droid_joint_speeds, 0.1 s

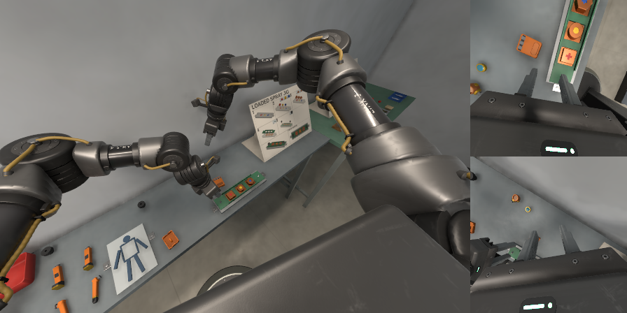R joints 105 19 -112 83 -56 14 -81, 631 -109 189, 15 27 -95, 86 -51 -1, 43. L joints 85 2 -101 101 -63 -16 -67, 455 -69 71, 12 -30 -94, -95 -31 -2, 44. Torso joints 738. Base. Camera 124 -29 633, 62 -24 -74, -36 -93 0

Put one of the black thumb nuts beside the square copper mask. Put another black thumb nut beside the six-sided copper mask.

[0.01, -0.02, 0.01, -0.02, -0.01, 0.02, 0.01, 0.61, 0.17, 0.57, -0.24, 0.57, 0.19, -0.10, 0.02, 0.64, -0.011, 0.000, 0.000, 0.00]
